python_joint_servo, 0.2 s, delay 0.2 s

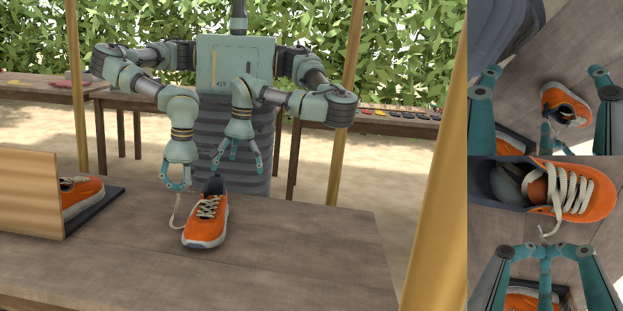R joints 91 21 -109 96 114 -87 122, 497 -88 100, 0 -4 -100, 93 -37 2, 0, tips 0 -6 134, 7 4 135, -6 4 134. L joints 74 23 -88 134 111 -116 42, 329 47 127, 6 -6 -100, 27 96 -4, 142, tips 0 82 146, 71 -41 146, -71 -41 146. Torso joints 395. Base. Camera 1448 172 535, -94 -11 -32, -13 99 5
right.servo_j([1.591, 0.373, -1.905, 1.670, 1.981, -1.523, 2.130])
right.gripper.move(0.000)
right.move_thumb(0.000, -0.006, 0.134)
right.move_index(0.007, 0.004, 0.135)
right.move_middle(-0.006, 0.004, 0.134)
left.servo_j([1.300, 0.401, -1.538, 2.334, 1.939, -2.030, 0.738])
left.gripper.move(0.142)
left.move_thumb(0.000, 0.082, 0.146)
left.move_index(0.071, -0.041, 0.146)
left.move_middle(-0.071, -0.041, 0.146)
torso.move(0.395)
base.move(0.000, 0.000, 0.000)

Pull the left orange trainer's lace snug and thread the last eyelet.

right.servo_j([1.666, 0.229, -2.027, 1.650, 2.027, -1.599, 2.425])
right.move_thumb(0.000, 0.003, 0.127)
right.move_index(-0.006, -0.003, 0.124)
right.move_middle(0.005, -0.003, 0.124)
left.move_middle(-0.070, -0.041, 0.146)
